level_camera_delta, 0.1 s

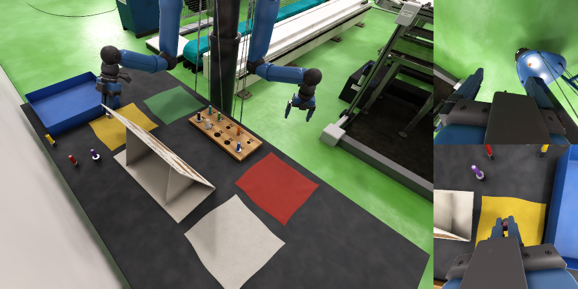R -454 661 777, -22 89 -41, -88 0 48, 14. L 426 754 863, 0 100 0, -98 0 20, 94. Base. Camera 786, 2 75 66, 100 -3 0

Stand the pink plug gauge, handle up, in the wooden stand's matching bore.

R538496526501497499487 L500500500 B500500500
